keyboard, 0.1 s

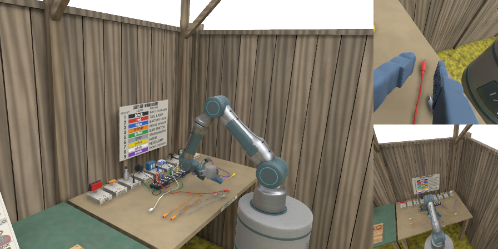R 231 698 1541, 85 50 17, 23 -6 -97, 34. Base. Camera 1619, 1 23 97, 100 -5 0

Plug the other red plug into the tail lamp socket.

> d7 f7 w2 k1 q1 l2
